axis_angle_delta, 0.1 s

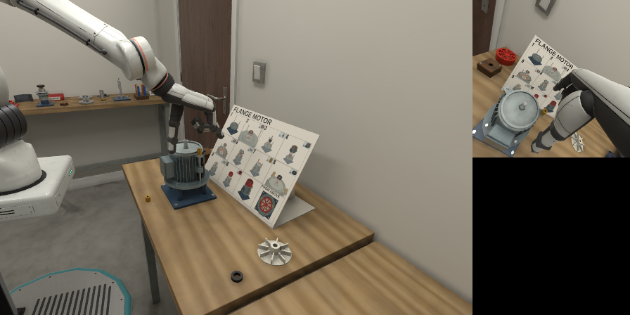R 603 -118 217, 11 3 -99, 97 23 11, 99, tips 22 -16 175, 22 148 176, 9 61 106, -14 57 94, -30 56 85. Base. Camera 459 -889 512, 30 86 -41, 95 -32 3

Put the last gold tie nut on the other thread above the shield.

position: 0.0 0.0 0.0; gripper: 9.6; thumb: 0.0 0.3 0.1; index: 0.0 -0.1 0.0; middle: 0.0 0.0 0.0; ring: 0.0 0.0 0.0; little: 0.0 0.0 0.0
base: 0.0 0.0 0.0
